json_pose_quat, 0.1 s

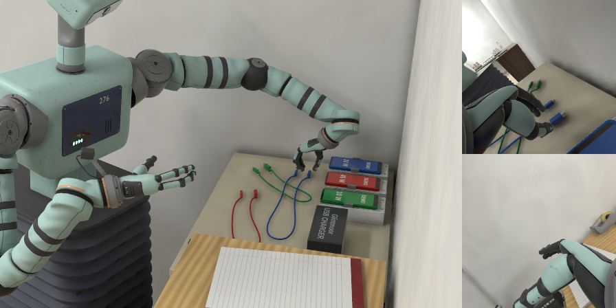R 430 -94 331, -1 99 10, 100 0 5, 81, tips 13 -10 103, 18 89 104, 3 90 105. L 366 591 41, -7 18 -98, 92 39 0, 22, tips 13 -22 105, 18 -56 105, 4 -57 106. Base. Camera 1261 -1042 955, -53 73 -43, 81 59 2
{"right": {"position": [0.430, -0.094, 0.331], "rotation": [0.512, -0.459, -0.488, -0.538], "gripper": 0.081, "thumb": [0.013, -0.010, 0.103], "index": [0.018, 0.089, 0.104], "middle": [0.003, 0.090, 0.105]}, "left": {"position": [0.366, 0.591, 0.041], "rotation": [0.082, -0.548, -0.830, -0.056], "gripper": 0.022, "thumb": [0.013, -0.022, 0.105], "index": [0.018, -0.056, 0.105], "middle": [0.004, -0.057, 0.106]}, "base": [0.000, 0.000, 0.000]}

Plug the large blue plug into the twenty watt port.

{"left": {"position": [0.364, 0.595, 0.023], "rotation": [0.083, -0.547, -0.832, -0.055], "thumb": [0.012, -0.022, 0.105]}}
